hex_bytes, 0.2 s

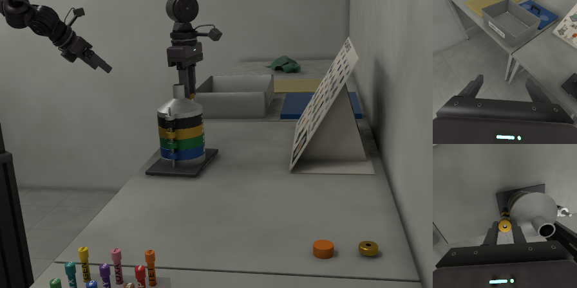R -86 266 1310, 0 100 0, -37 0 -93, 28. L -362 227 1568, 59 70 40, 56 0 -83, 95. Base. Camera 438, -2 30 95, 100 5 0

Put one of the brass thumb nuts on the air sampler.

8007FC8007FC803D39D9E800800800800800800240800800800
